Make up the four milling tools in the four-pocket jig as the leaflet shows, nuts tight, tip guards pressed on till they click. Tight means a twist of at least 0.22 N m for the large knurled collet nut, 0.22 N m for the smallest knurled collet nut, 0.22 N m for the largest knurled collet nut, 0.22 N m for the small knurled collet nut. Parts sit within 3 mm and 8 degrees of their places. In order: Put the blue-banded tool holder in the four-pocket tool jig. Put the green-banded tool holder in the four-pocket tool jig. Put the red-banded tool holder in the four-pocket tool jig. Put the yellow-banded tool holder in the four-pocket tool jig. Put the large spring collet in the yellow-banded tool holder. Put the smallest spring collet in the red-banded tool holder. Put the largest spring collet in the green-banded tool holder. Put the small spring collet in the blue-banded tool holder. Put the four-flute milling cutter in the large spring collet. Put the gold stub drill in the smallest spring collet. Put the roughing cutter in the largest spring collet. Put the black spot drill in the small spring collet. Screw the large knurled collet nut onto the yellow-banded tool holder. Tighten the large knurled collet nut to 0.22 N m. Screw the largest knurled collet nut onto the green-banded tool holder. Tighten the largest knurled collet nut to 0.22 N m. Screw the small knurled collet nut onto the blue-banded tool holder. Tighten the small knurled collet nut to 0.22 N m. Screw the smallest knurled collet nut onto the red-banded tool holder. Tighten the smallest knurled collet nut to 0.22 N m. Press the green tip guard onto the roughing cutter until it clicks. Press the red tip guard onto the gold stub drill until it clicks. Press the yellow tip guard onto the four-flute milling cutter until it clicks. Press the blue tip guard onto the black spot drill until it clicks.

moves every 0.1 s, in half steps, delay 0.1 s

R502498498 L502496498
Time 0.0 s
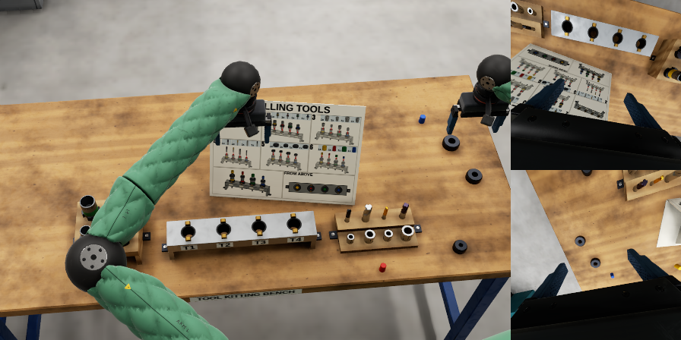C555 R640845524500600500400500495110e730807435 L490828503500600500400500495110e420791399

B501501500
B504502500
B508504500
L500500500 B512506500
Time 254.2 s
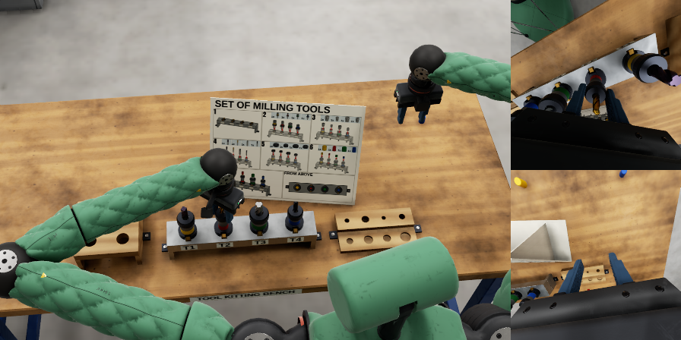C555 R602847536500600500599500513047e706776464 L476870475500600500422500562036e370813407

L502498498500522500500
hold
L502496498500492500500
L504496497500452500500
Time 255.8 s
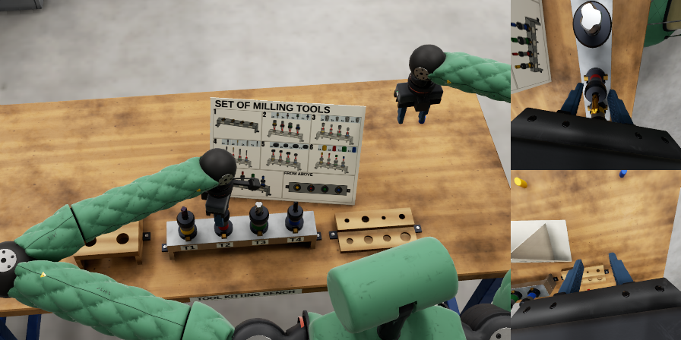C555 R602847536500600500599500513047e706776464 L476869475500600500489500401045e370811406

L504498497500390500500e504494509
L502498500500392502500
L502496500500390502500
L502496498500390500500e503496507
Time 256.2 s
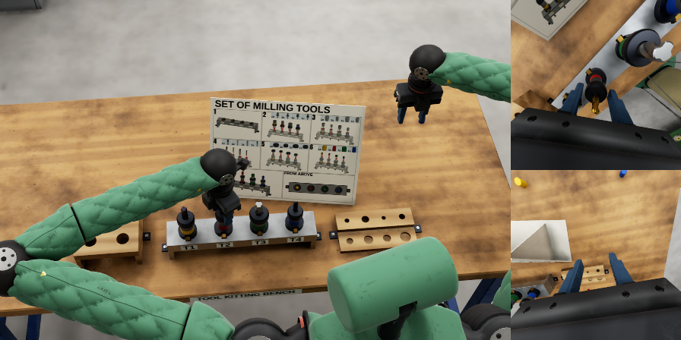C555 R602847536500600500599500513047e706776464 L476870475500600500566500425045e371810406

L502496498500390500500
L502496498500390500500
L502498498500392500500e503490507
L502498498500392500500
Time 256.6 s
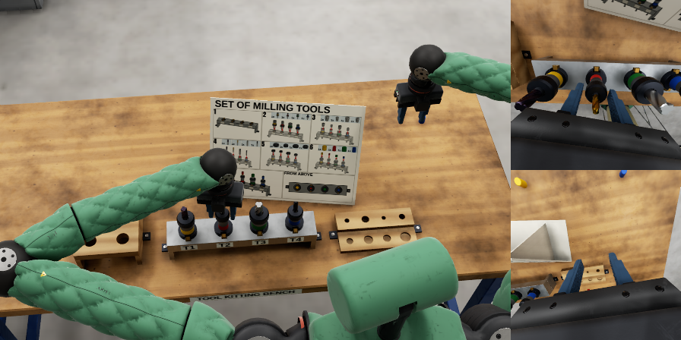C555 R602847536500600500599500513047e706776464 L476870475500600500600500499045e371810406

L504496497500392502500
L504498497500390502500e505496513
L502496500500392500500
L502496498500392500500e503494507
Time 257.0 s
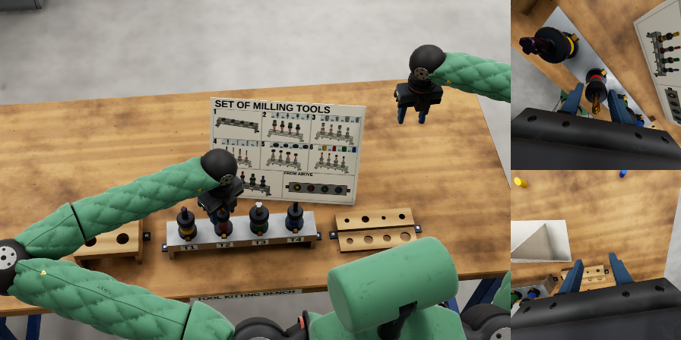C555 R602847536500600500599500513047e706776464 L476870475500600500568500574045e371809406

L502498498500392500500
L502496498500390500500e506490509
L502496498500398500500
L504496497500438500500
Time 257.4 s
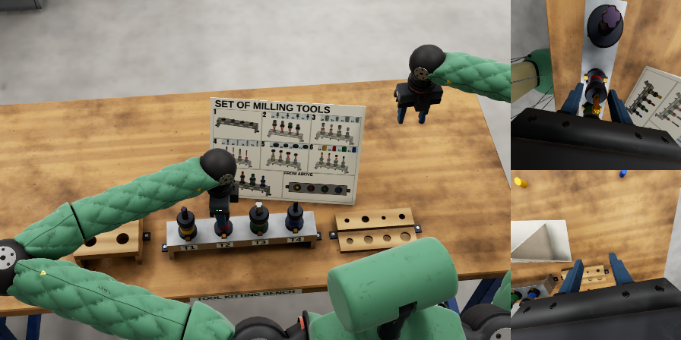C555 R602847536500600500599500513047e706776464 L476869475500600500493500600045e371808405

L502498498500478500500
hold
L502498498500500502460
L504496497500500502460
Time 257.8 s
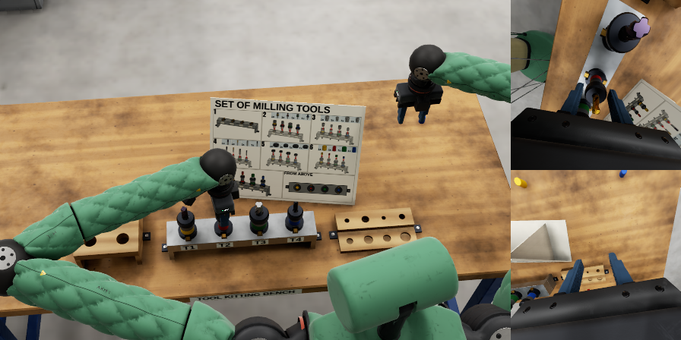C555 R602847536500600500599500513047e706776464 L476870475500600500474500597045e371808405

L504496497500500500460
L502496498500502500490
L502496498500502500490
L502496498500500500490
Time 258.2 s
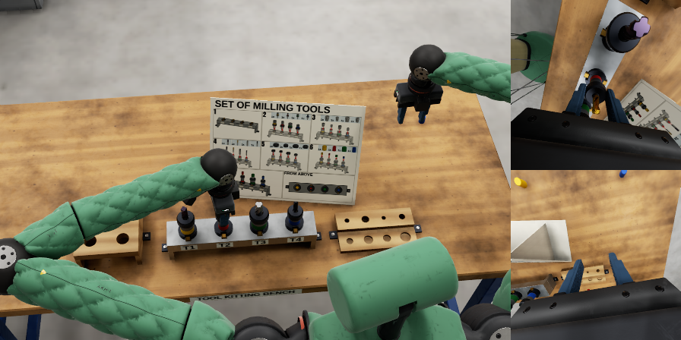C555 R602847536500600500599500513047e706776464 L476870474500600500475500597036e371808406

hold
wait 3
L502496500500546500500
L502496500500592500500e502500510
L502496498500606500500
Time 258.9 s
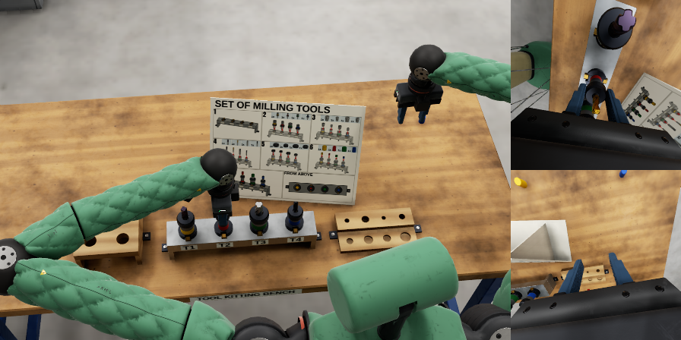C555 R602847536500600500599500513047e706776464 L476870475500600500498500600036e371808406

L504496497500610500500e502500510
L502496498500608500500
L502496498500610500500e501502508
L502496498500610500500
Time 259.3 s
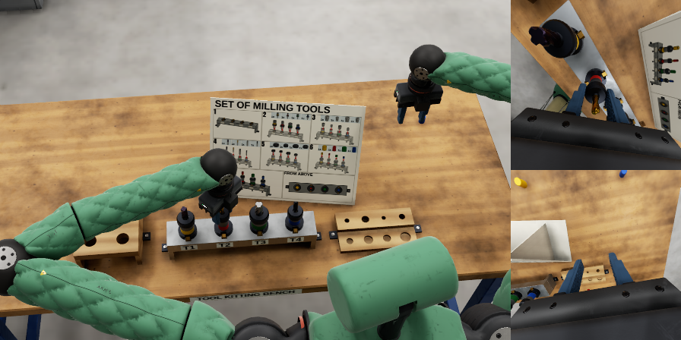C555 R602847536500600500599500513047e706776464 L476870475500600500573500569036e371809406

L502496498500608500500e504500509
L502496498500606500500
L502496498500610500500
L501496496500608500500e501502508
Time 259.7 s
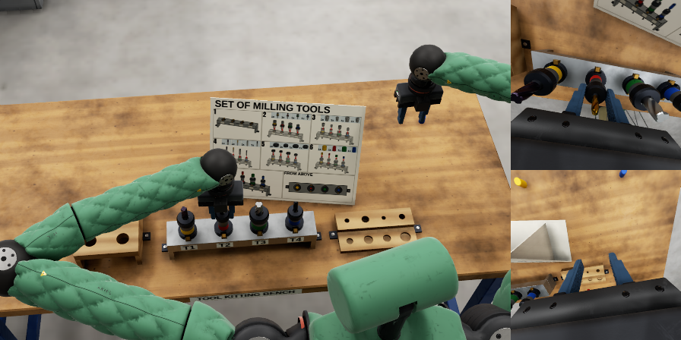C555 R602847536500600500599500513047e706776464 L476870475500600500600500492036e371810406

L501496496500608500500
L502496498500610502500e505500513
L502496498500606502500
L500496498500606500500e503498507
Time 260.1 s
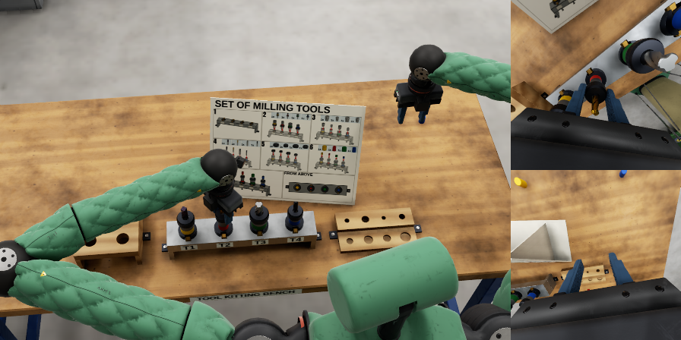C555 R602847536500600500599500513047e706776464 L477870475500600500561500421036e371811406

L500496498500608500500
L500496498500610502500
L500498498500610502500e502500510
L500498498500610502500
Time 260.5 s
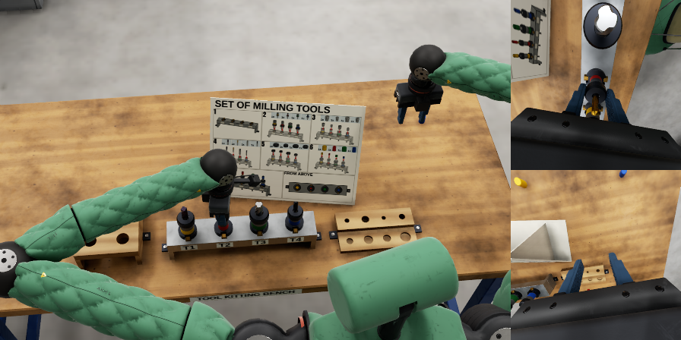C555 R602847536500600500599500513047e706776464 L476870474500600500483500401036e370811406

L500498498500608502500
L500496498500610500500e506498511
L500496498500610500500
L500498498500610502500
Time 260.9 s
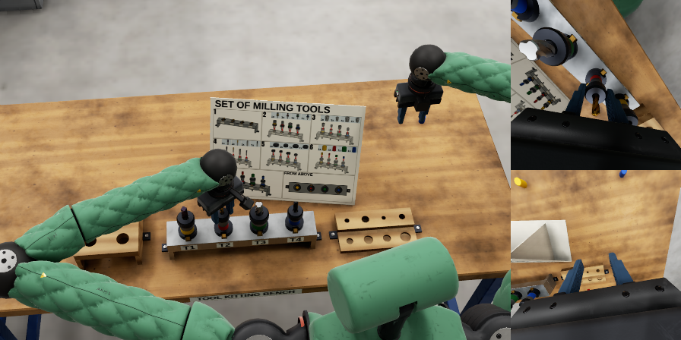C555 R602847536500600500599500513047e706776464 L476870474501600500415501447036e370812406

L502498498500606502500e505500513
L502496500500608502500
L502496500500606500500
L500496498500608500500e503498507
